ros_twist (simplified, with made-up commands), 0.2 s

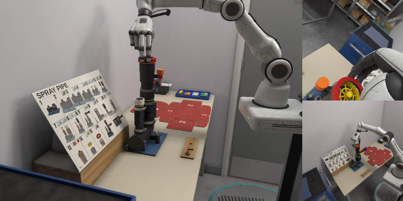R 680 70 423, -2 0 -100, 1 100 0, 76, tips 21 18 177, 34 116 178, 8 115 178, -14 60 79, -31 60 72. Base. Camera 526 1194 586, 11 -94 -32, -99 -12 1

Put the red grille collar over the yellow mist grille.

twist: {linear: {x: -0.002, y: 0.000, z: -0.046}, angular: {x: 0.00, y: 0.00, z: 0.00}}
gripper: {position: 0.062}
thumb: {thumb_x: 0.000, thumb_y: 0.000, thumb_z: 0.000}
index: {index_x: 0.000, index_y: 0.000, index_z: 0.000}
middle: {middle_x: 0.000, middle_y: 0.000, middle_z: 0.000}
ring: {ring_x: 0.000, ring_y: 0.000, ring_z: 0.000}
little: {little_x: 0.000, little_y: 0.000, little_z: 0.000}
cmd_vel: {linear: {x: 0.000, y: 0.000}, angular: {z: 0.00}}
